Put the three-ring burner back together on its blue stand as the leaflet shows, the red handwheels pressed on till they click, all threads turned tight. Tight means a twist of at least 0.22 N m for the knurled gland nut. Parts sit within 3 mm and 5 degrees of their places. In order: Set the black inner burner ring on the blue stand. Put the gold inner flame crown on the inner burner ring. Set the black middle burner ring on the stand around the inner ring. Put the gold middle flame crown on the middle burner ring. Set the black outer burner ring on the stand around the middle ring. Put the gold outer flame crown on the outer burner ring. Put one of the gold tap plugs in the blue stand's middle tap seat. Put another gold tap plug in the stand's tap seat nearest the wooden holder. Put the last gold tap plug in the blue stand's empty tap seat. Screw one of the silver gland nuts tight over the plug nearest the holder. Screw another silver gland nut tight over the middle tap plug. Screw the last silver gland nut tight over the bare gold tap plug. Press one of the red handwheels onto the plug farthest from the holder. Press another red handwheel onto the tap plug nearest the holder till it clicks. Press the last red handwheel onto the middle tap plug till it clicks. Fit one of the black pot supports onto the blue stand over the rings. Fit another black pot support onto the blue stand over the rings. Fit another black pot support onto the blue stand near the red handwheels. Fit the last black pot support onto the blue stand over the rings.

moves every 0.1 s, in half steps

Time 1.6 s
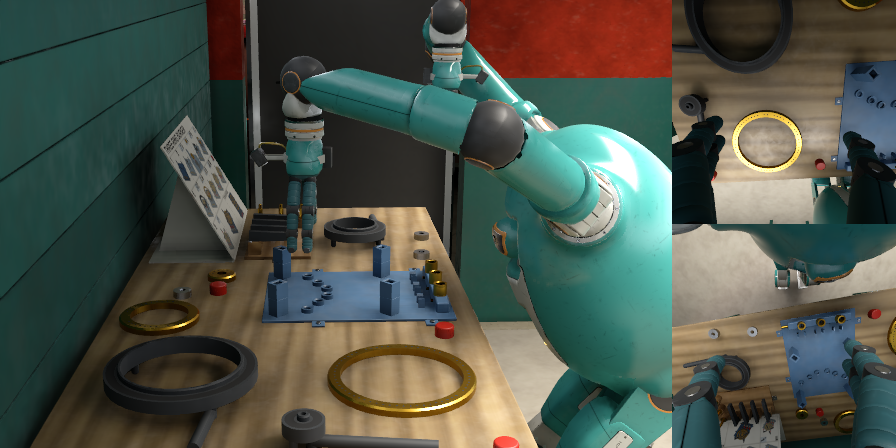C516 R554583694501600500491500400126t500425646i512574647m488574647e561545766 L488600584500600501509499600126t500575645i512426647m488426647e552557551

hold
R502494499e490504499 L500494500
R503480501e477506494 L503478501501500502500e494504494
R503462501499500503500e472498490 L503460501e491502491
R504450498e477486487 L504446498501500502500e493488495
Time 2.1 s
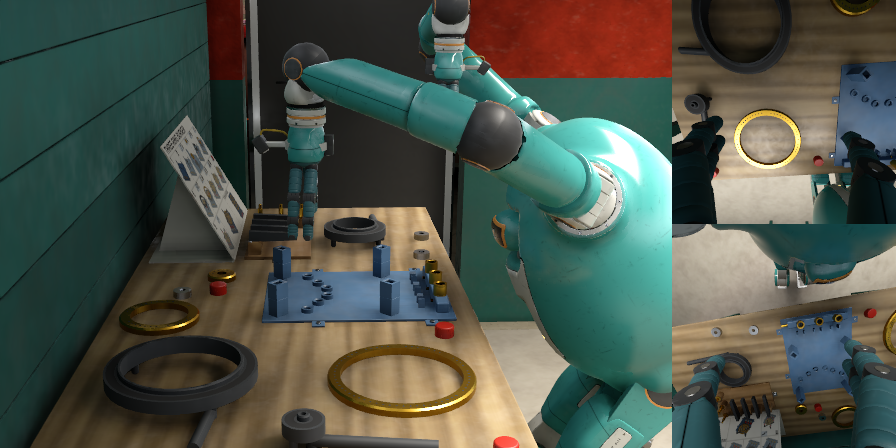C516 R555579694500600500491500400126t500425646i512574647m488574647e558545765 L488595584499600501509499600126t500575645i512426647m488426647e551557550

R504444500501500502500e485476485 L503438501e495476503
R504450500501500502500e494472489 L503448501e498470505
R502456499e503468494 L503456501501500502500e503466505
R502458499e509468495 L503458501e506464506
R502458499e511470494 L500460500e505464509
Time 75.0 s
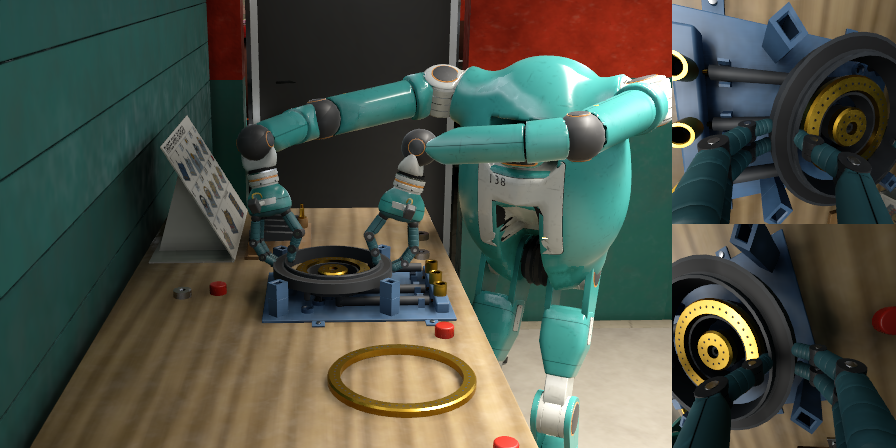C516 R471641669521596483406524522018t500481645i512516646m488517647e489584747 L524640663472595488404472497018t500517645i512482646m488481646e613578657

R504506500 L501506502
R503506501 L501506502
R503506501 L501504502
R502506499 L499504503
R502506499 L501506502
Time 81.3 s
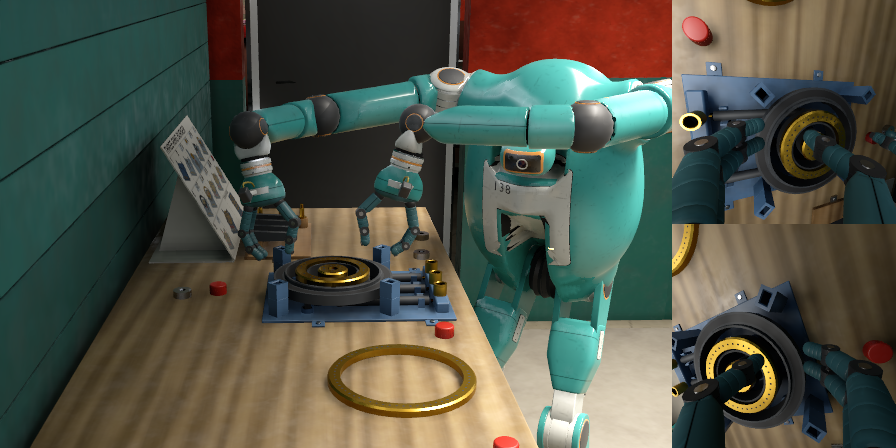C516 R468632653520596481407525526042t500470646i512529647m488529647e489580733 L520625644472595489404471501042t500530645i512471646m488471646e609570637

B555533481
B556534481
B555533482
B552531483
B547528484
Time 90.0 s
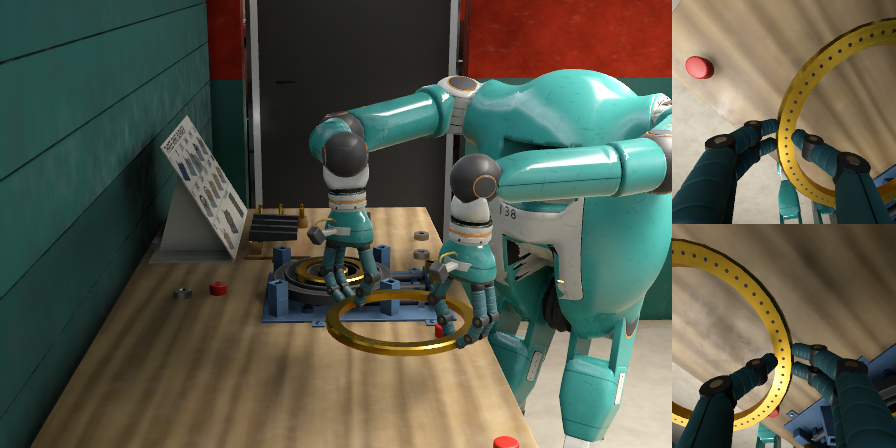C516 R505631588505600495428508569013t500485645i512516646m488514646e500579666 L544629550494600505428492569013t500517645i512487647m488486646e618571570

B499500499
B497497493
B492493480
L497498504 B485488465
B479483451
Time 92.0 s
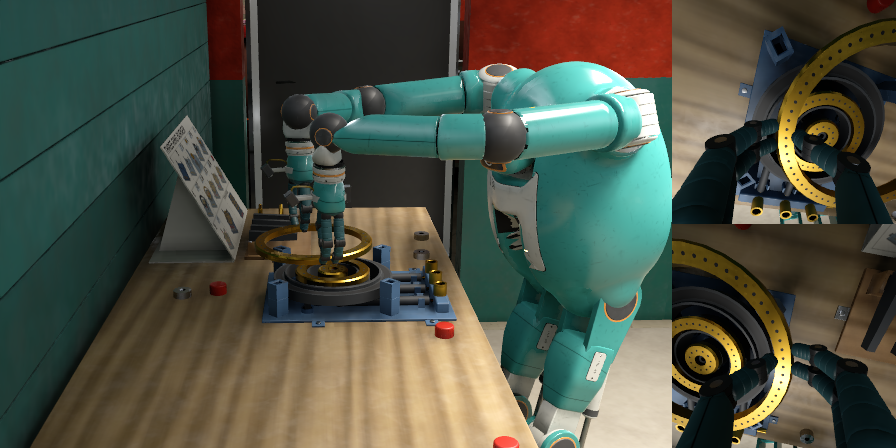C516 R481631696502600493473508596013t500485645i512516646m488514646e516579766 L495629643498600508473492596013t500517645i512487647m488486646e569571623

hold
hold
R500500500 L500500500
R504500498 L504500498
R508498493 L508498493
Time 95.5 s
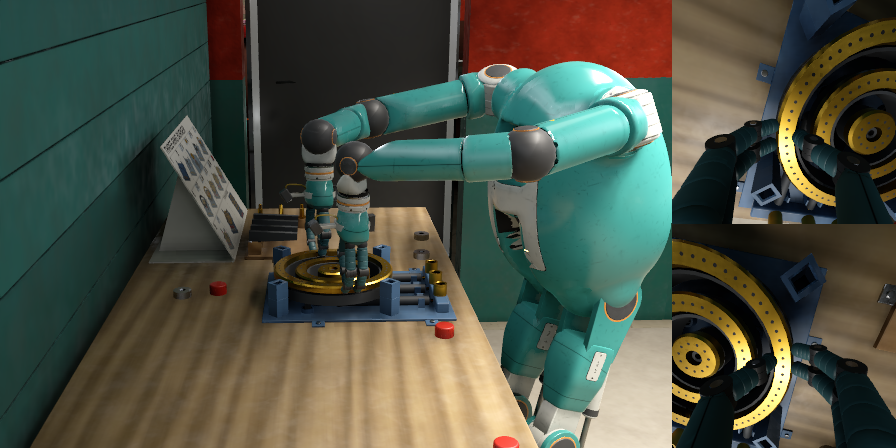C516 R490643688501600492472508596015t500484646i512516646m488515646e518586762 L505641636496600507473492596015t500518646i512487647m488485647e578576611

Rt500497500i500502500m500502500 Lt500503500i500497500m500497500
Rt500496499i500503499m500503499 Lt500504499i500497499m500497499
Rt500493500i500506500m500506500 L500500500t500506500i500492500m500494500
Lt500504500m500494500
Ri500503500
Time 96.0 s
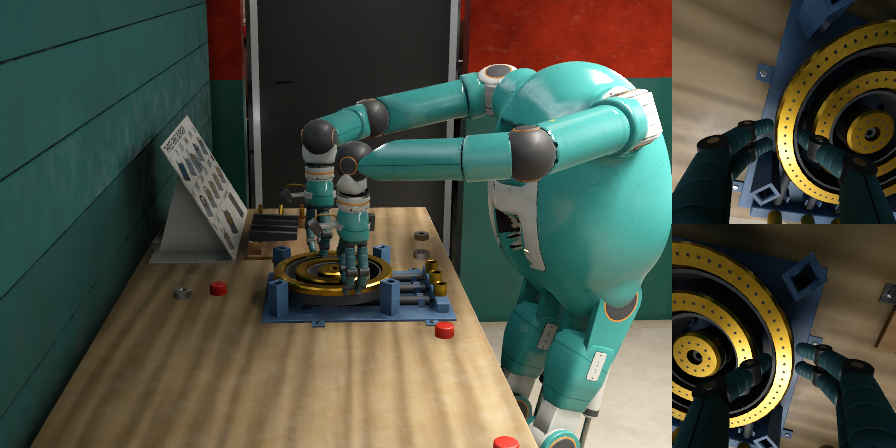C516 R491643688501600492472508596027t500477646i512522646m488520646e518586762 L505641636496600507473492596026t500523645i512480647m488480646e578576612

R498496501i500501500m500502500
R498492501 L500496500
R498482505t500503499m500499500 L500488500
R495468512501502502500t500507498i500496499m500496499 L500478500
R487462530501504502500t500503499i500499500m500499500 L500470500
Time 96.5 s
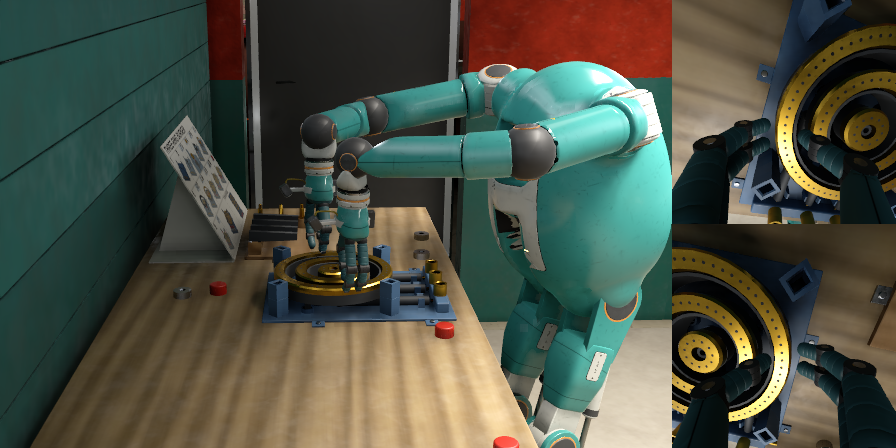C516 R490639690500600492472507596026t500479645i512522646m488521646e517585763 L505638636496600507473492596029t500524646i512477647m488477646e578575611

R477464551502506499500t500506498i500495499m500496499 L500468500
R469476573502508499500t500497501i500500501m500501501e490482558 L500474500
R460490590502508499500e492486570 L500482500
R457498598502508499500 L500490500
R457500601504508498500
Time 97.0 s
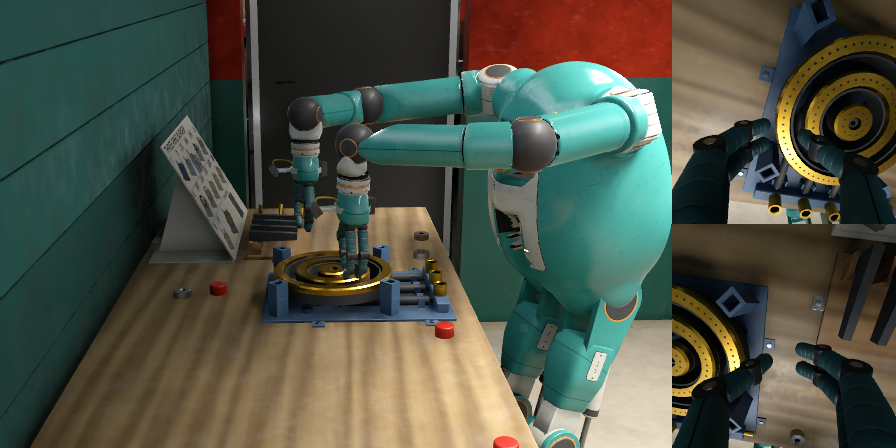C516 R481634709500600494479506598025t500479645i512521647m488520647e515581779 L505633636496600507473492596029t500524646i512477647m488477646e579572611

R457498601504508500500
R458500600503508501500
R458500600503508501500
R457500601502508499500
R456498599502508499500e510486549
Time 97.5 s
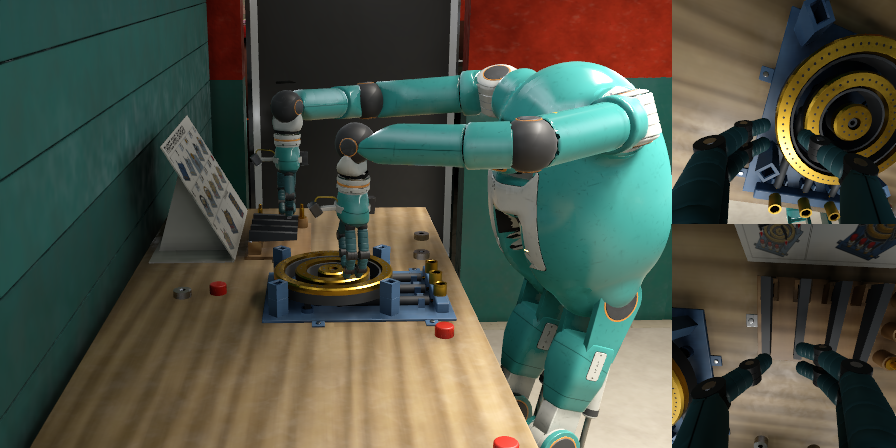C516 R470634736500600496486504599026t500478645i512521647m488521647e517580796 L505633636496600507473492596029t500524646i512477647m488477646e579572611

R457500598504508500500e510484544
R458500600504508500500
R458502600503508501500
R456498599503508501500
R458502595503508501500
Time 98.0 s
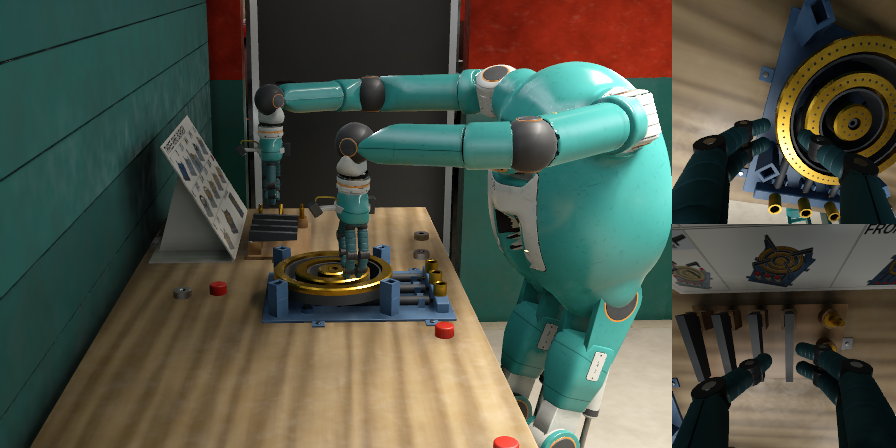C516 R460634761500600498493502600026t500478645i512521647m488521647e520578806 L505633636496600507473492596029t500524646i512477647m488477646e579572611

R465506583503506501500
R473508564503504501500
R483508541502504499500
R492506518
R496504505
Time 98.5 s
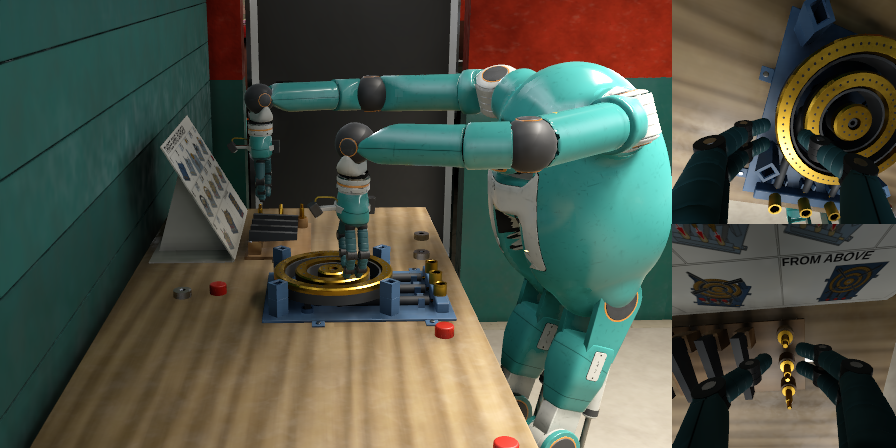C516 R452635778501600500498500600026t500478645i512521647m488521647e521578807 L505633636496600507473492596029t500524646i512477647m488477646e579572611

R498502501501500502500
hold
hold
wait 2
R500502500
R500506500
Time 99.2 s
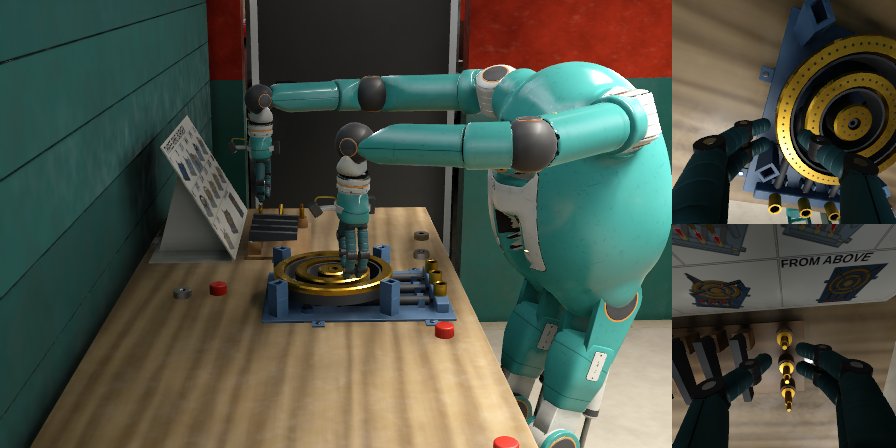C516 R452636778500600500498500600026t500478645i512521647m488521647e521578808 L505633636496600507473492596029t500524646i512477647m488477646e579572611

R497514499
R496522497t500504500i500496500m500496500
R496528497i500495500m500495500
R497530499t500505500i500495500m500495500
R499530498t500505500i500495500m500495500
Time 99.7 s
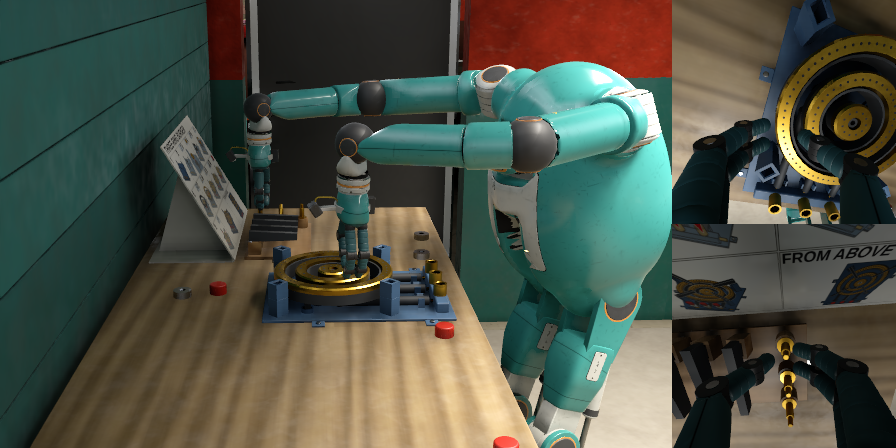C516 R451642778500600500498500600018t500482645i512517647m488517647e521581806 L505633636496600507473492596029t500524646i512477647m488477646e579572611

R500526500t500504500i500495500m500495500
R500518500t500505500i500495500m500495500
R500510500t500505500i500495500m500495500
Ri500495500m500495500
Rt500505500i500497500m500494500
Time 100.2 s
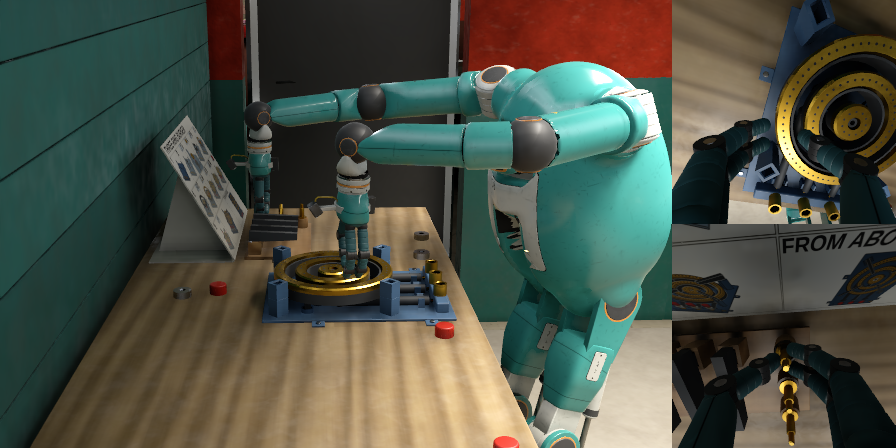C516 R451646778500600500498500600006t500488645i512511647m488511647e521583806 L505633636496600507473492596029t500524646i512477647m488477646e579572611

Rt500499500i500500499m500494500
Rt500502499i500496498m500499499
Rt500504498i500494498m500499498
hold
Rt500505498m500499499
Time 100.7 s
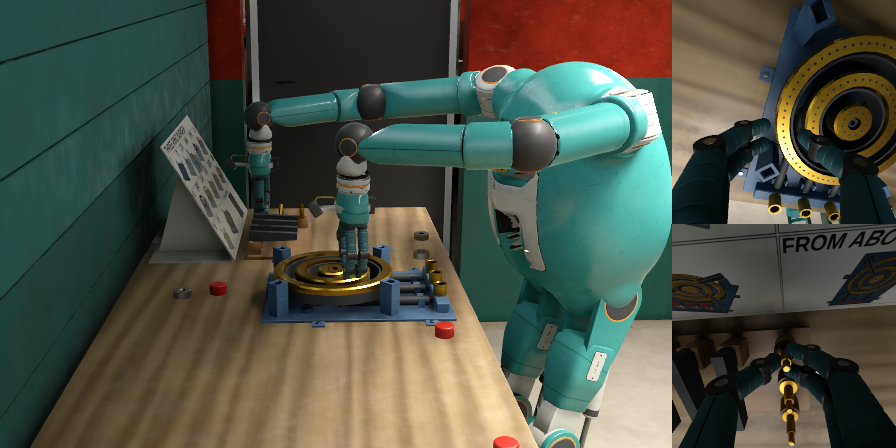C516 R451646778500600500498500600002t500489645i512510647m488505645e521583806 L505633636496600507473492596029t500524646i512477647m488477646e579572611

hold
hold
R500496500
R500488500
R500466500500496500500e499478503
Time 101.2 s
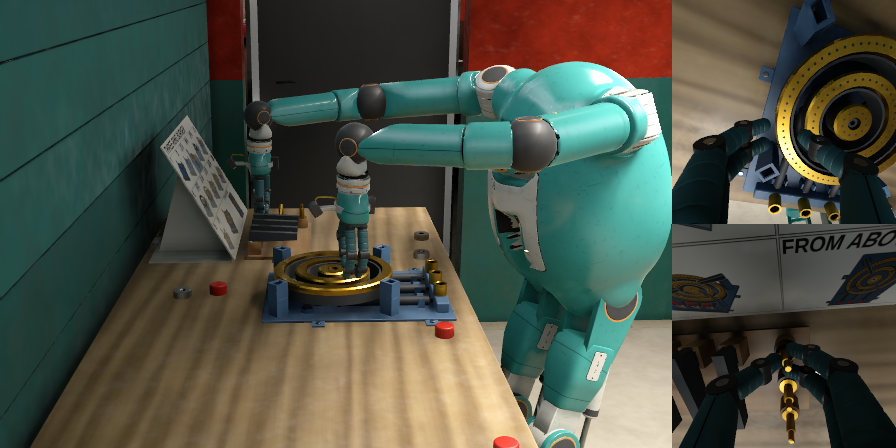C516 R451645778500600500498500600001t500490645i512510647m488505645e521583806 L505633636496600507473492596029t500524646i512477647m488477646e579572611

R502446499500492500500e500468504
R507428492500484500500e500464509
R516426480500478500500e501466511
R532442462500474500500
R547460443500470500500
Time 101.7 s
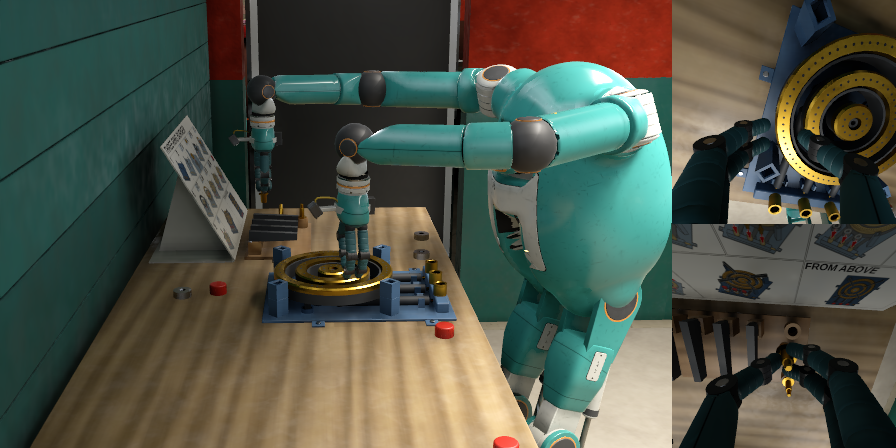C516 R455628773499600500482500598001t500490645i512510647m488505645e521574809 L505633636496600507473492596029t500524646i512477647m488477646e579572611

R563484427499468498500
R570494419499468498500 L500502500
R574498414500470500500
R573500413500470500500e496502488
R573500413499468498500e491500480
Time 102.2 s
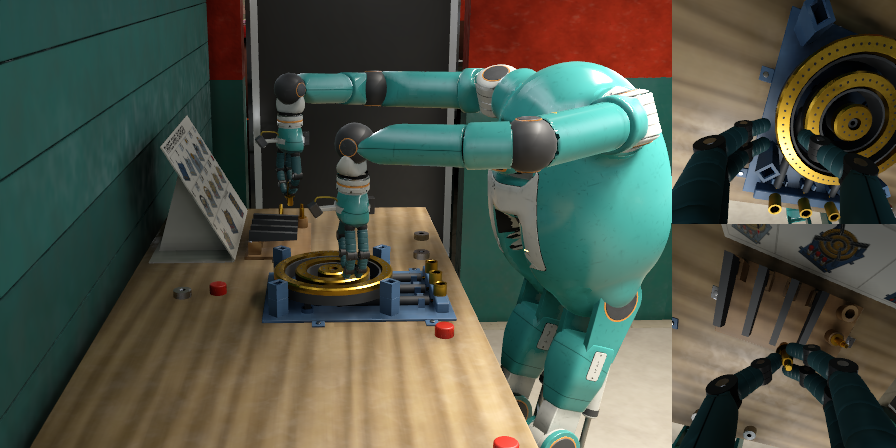C516 R474627752499600501455499589001t500490645i512510647m488505645e521575809 L505633636496600507473492596029t500524646i512477647m488477646e579572611

R573500413499468498500
R574502414499470498500
R573498413500470500500
R574498414500468500500
R574500414499468498500
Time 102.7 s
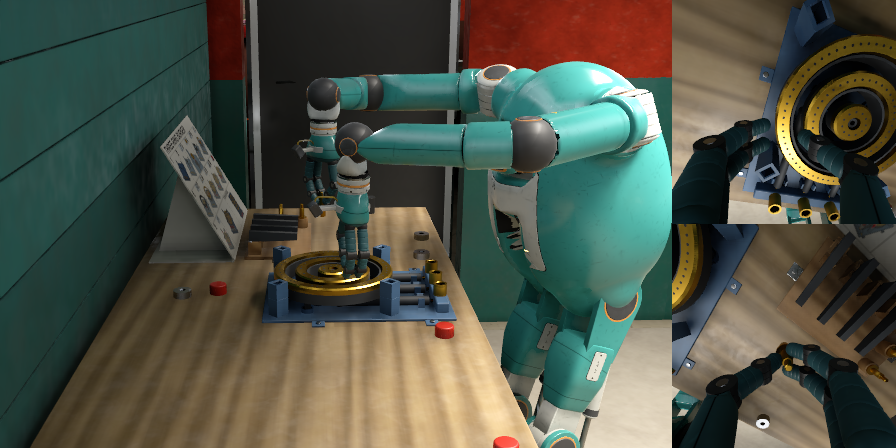C516 R494627729500600501431499572001t500490645i512510647m488505645e518577799 L505633636496600507473492596029t500524646i512477647m488477646e579572611

R574500414499470498500
R574500414500470500500
R574502414500470500500e491502425
R573504413499468498500e496500420
R573506413499468498500
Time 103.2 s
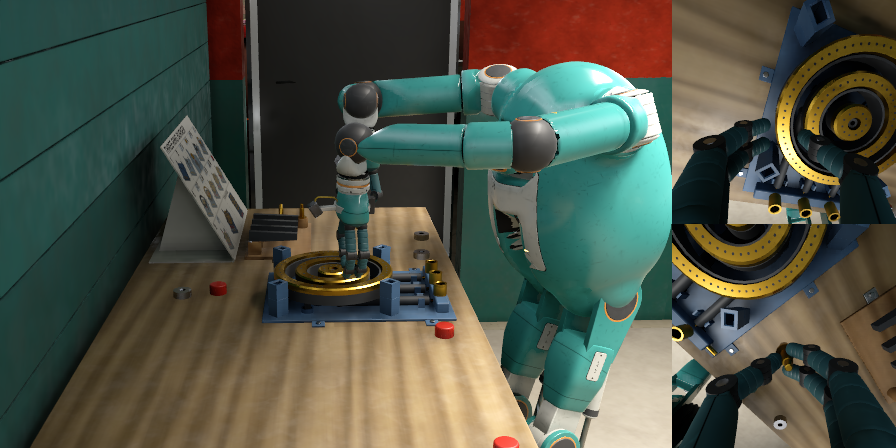C516 R511627708500600500415500552001t500490645i512510647m488505645e515578780 L505633636496600507473492596029t500524646i512477647m488477646e579572611

R574508414499470498500t500503499i500494497
R574510414500470500500
R574508414500468500500
R574508414498468501500
R574510414498470501500
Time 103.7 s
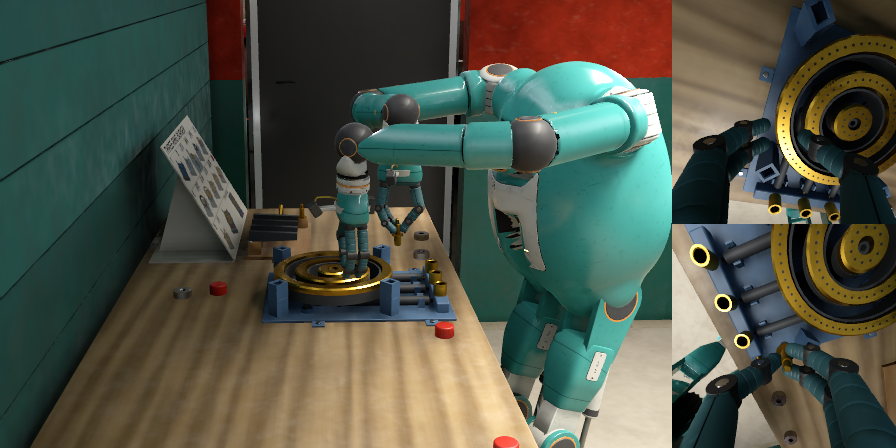C516 R533629683500600501402500522001t500490645i512510647m488505645e518580755 L505633636496600507473492596029t500524646i512477647m488477646e579572611

R572510418499470498500
R567510423499472498500
R554512439498478501500
R540514456498484501500
R521510475500490500500
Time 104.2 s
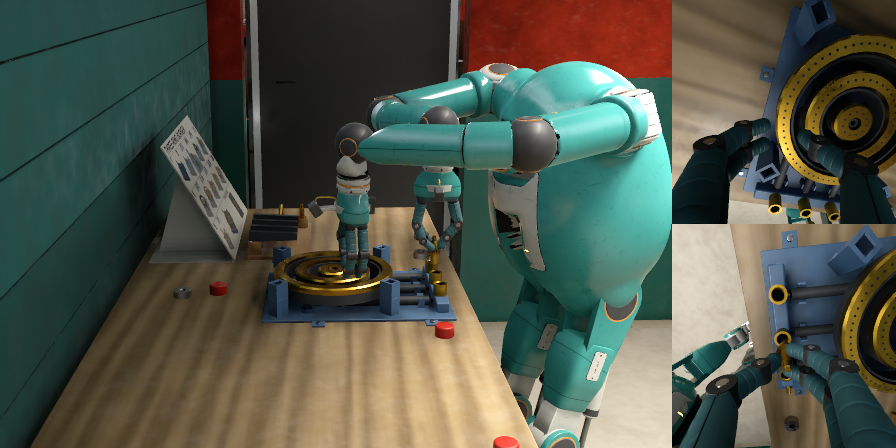C516 R549633665500600500400500499001t500490645i512510647m488505645e527581736 L505633636496600507473492596029t500524646i512477647m488477646e579572611

R507506492
R500502500
hold
R500500500
hold
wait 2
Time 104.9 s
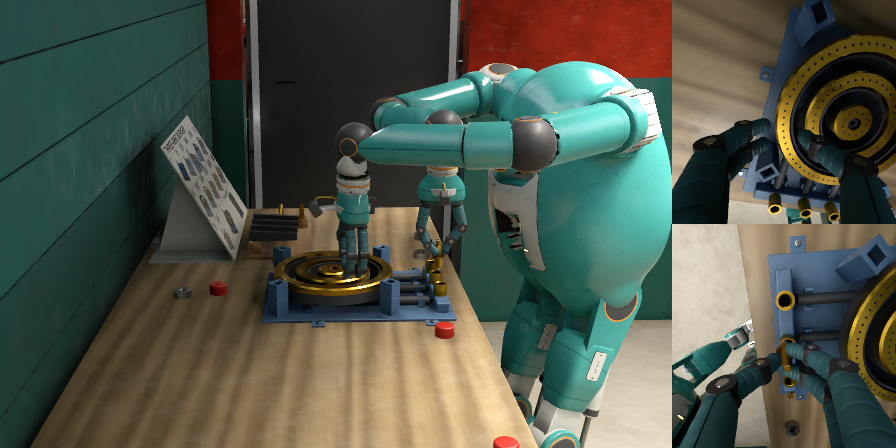C516 R550634663500600500400500498001t500490645i512510647m488505645e528582734 L505633636496600507473492596029t500524646i512477647m488477646e579572611

R500502500498500501500
R499504503499500503500
R498506505500500504500
R497508504500500504500
R497508504497500504500
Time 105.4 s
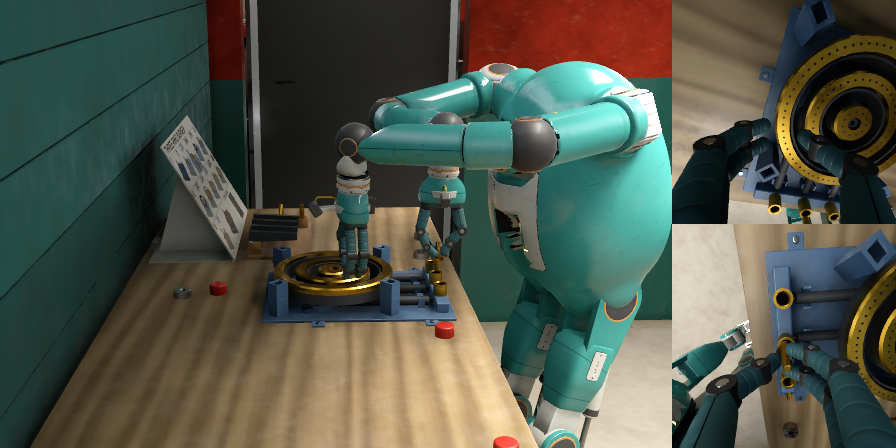C516 R549635664498600500400498498001t500490645i512510647m488505645e528582735 L505633636496600507473492596029t500524646i512477647m488477646e579572611

R497510504499500503500
R499510503
R500510500
R500512500e498498501
R500512500
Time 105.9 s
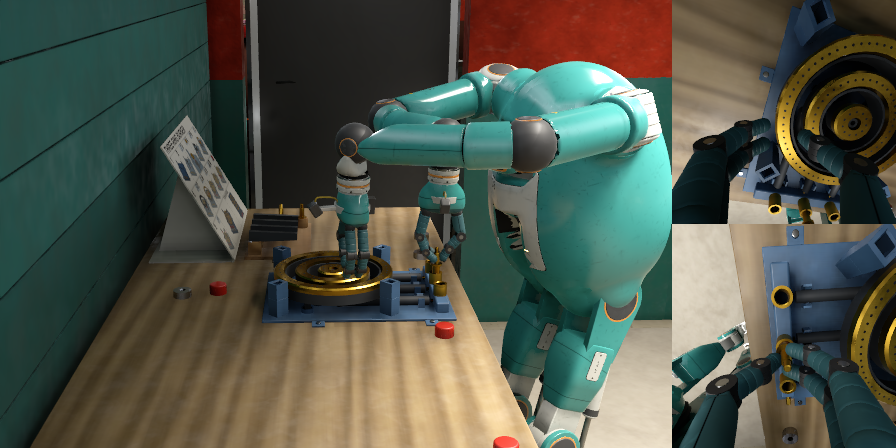C516 R549638665496600500400496498001t500490645i512510647m488505645e527583736 L505633636496600507473492596029t500524646i512477647m488477646e579572611

R500510500
R500510500
R500512500
R500512500
R500512500
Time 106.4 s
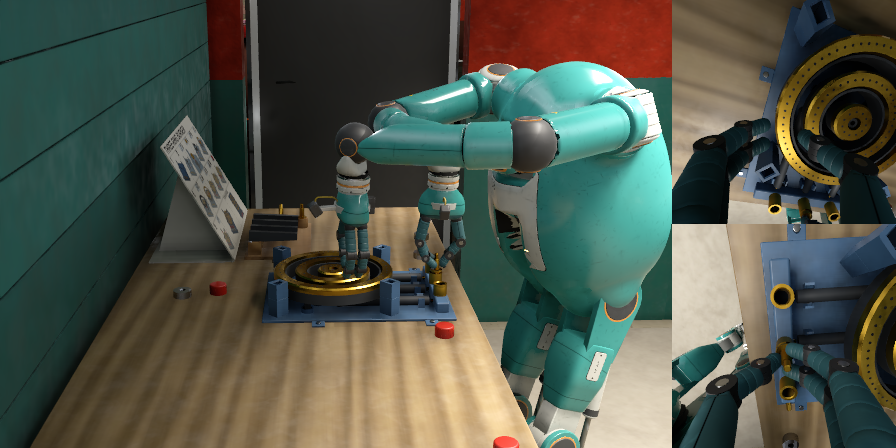C516 R549641665496600500400496498001t500490645i512510647m488505645e528584736 L505633636496600507473492596029t500524646i512477647m488477646e579572611

R500512500
R500512500
R500510500
R500508500
R500500500i500497500
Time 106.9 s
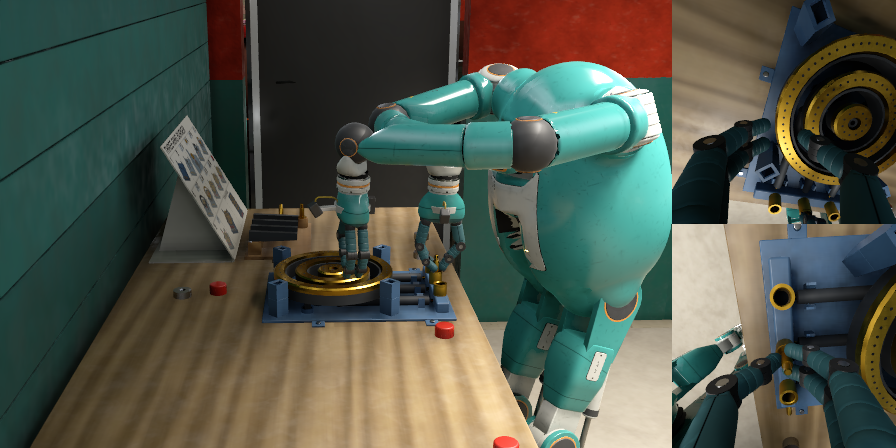C516 R549643664496600499400496498000t500490645i512509646m488505645e528585736 L505633636496600507473492596029t500524646i512477647m488477646e579572611

R500500500500500500500
hold
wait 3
Rt500503499i500498500
Rt500501500i500499500
Rt500499500i500501500m500501500
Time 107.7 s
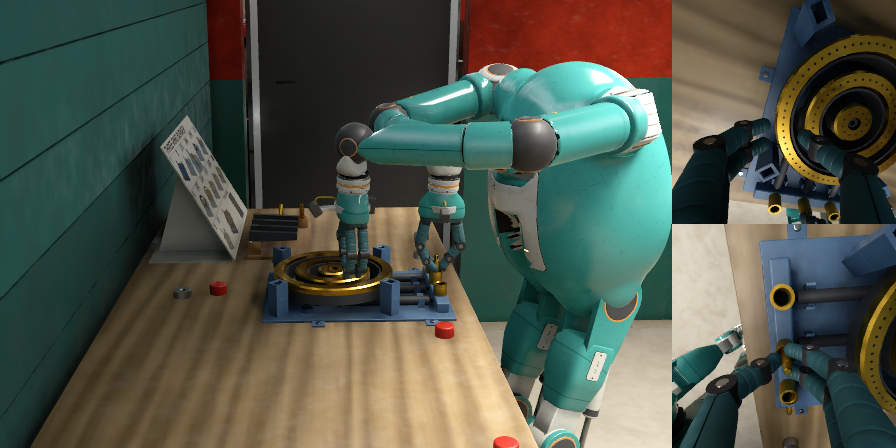C516 R549643664496600499400496498000t500489645i512509646m488505645e528585736 L505633636496600507473492596029t500524646i512477647m488477646e579572611

Rt500498500i500503500m500503500
Rt500496500i500504500m500504500
Rt500495500i500506500m500507500
Rt500492500i500511500m500514501
Ri500512501m500515502
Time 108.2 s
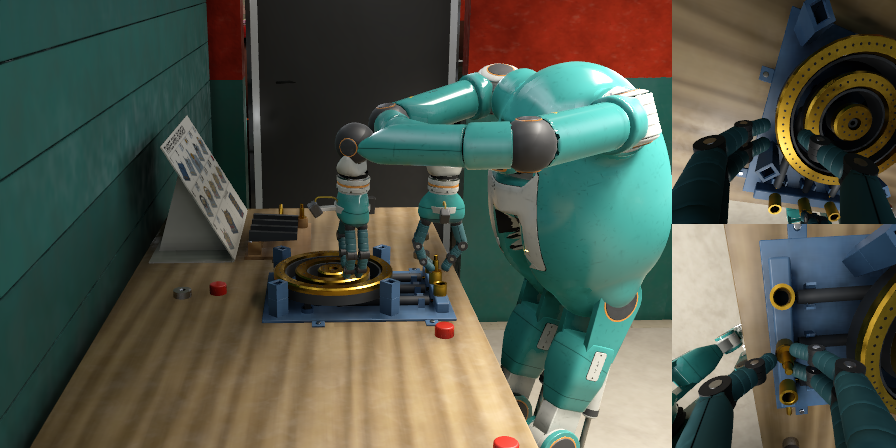C516 R549643665496600499400496498017t500482646i512516646m488515645e528585736 L505633636496600507473492596029t500524646i512477647m488477646e579572611

Ri500511501m500509502
Rt500498500i500503501m500503501
R500498500i500499500m500499500
R500494500i500497500
R500482500t500499500i500499500m500500499
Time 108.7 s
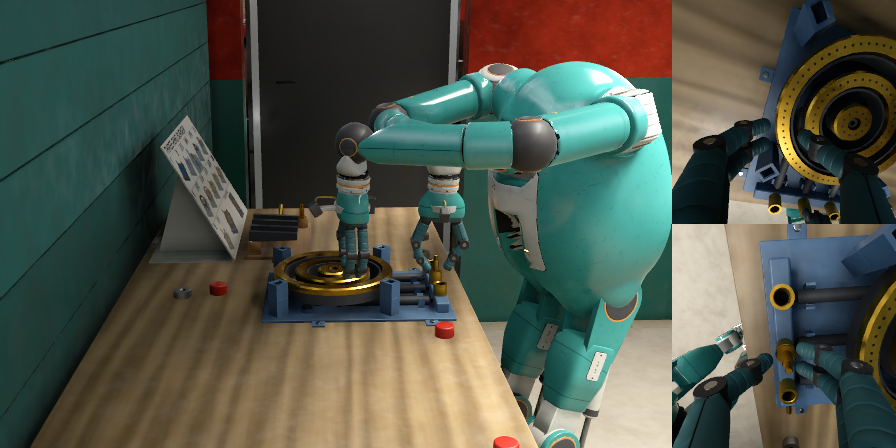C516 R549642664496600499400496498024t500479646i512521647m488520647e528585736 L505633636496600507473492596029t500524646i512477647m488477646e579572611

R498464501m500501500
R495452507500502500500t500499500m500501500
R489446517500506500500
R479454536500510500500
R462472559499518498500
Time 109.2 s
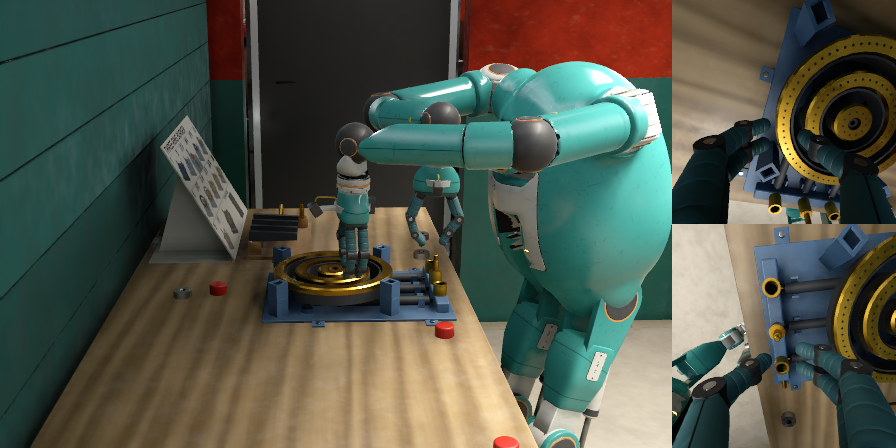C516 R547631668496600499400496502026t500478646i512521647m488521646e525579739 L505633636496600507473492596029t500524646i512477647m488477646e579572611

R450488579499524498500
R442498590499528498500
R439502594500528500500e470500600
R439502594502528499500
R440502596501530497500
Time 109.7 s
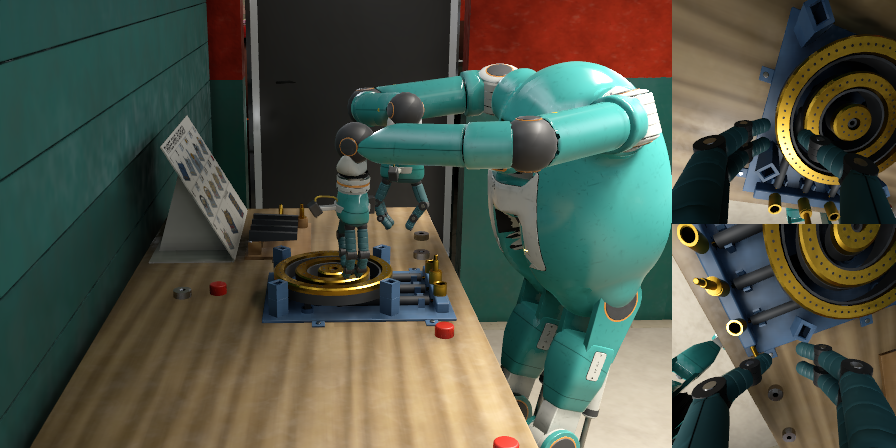C516 R532629692497600499404497526026t500478646i512521647m488521646e516580764 L505632636496600507473492596029t500524646i512477647m488477646e579572611

R440504596499530498500
R440504596500528500500
R439502594502528499500
R439502594502530499500
R439502594500530500500
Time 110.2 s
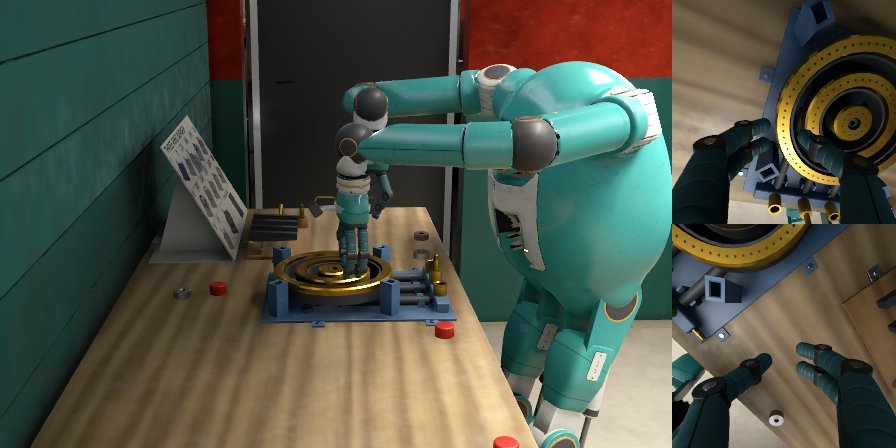C516 R514630720498600500416498554026t500478646i512521647m488521646e517580792 L505633636496600507473492596029t500524646i512477647m488477646e579572611

R440502596499528498500e522484591
R440502596501528497500
R439502594500528500500
R440504596500530500500
R440502596502530499500
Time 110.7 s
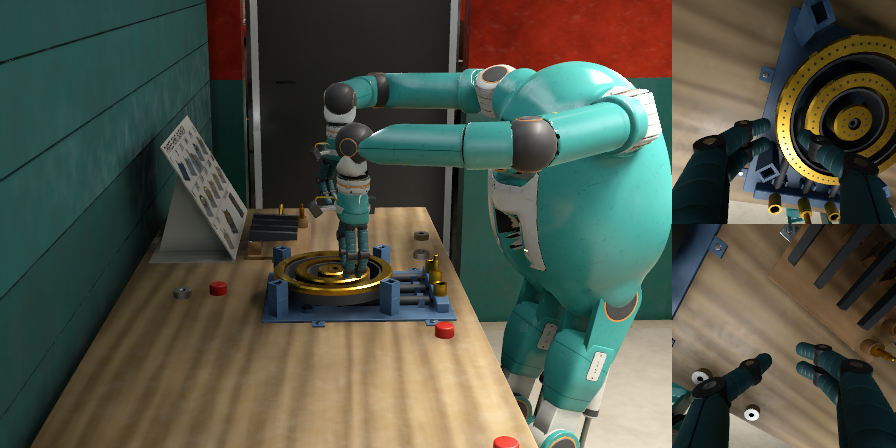C516 R499631746499600499433500575026t500478646i512521647m488521646e524577814 L505633636496600507473492596029t500524646i512477647m488477646e579572611

R440502596502528499500
R440502596500528500500
R442504595500528500500
R442504590500528500500
R445508584502526499500e517488523
